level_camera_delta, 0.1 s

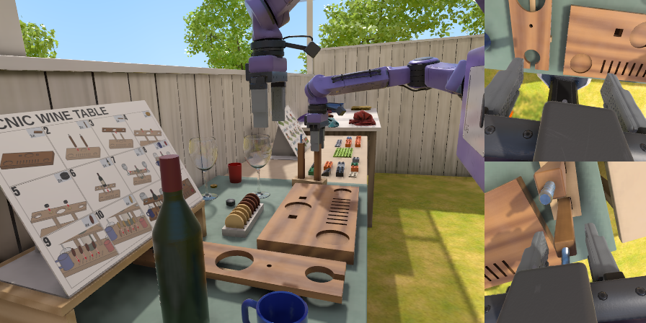R 265 236 1148, -1 100 0, 53 1 85, 46. L 55 73 672, 0 100 0, 43 0 90, 94. Base. Camera 1153, -1 24 97, 100 5 0

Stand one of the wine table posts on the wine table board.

R500500500500500500460 L500500500
